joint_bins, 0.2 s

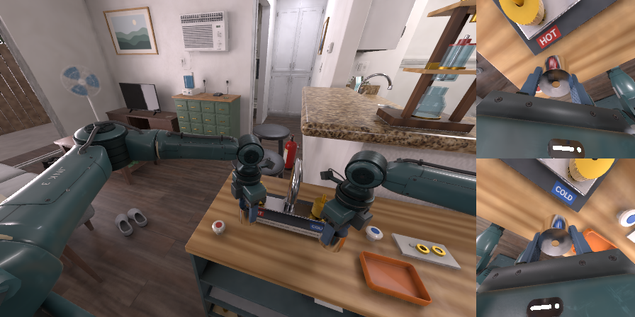R joints 94 35 -97 101 92 -85 21, 454 -124 96, 0 1 -100, 71 -71 0, 53. L joints 95 33 -99 100 93 -83 21, 459 114 97, 0 -1 -100, -71 -71 0, 53. Torso joints 320. Base. Camera 115 29 492, 81 27 -51, 32 -95 0

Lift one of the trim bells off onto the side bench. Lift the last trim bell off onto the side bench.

119 133 117 143 114 142 139 100 117 133 120 142 114 140 138 100 129 128 128 128
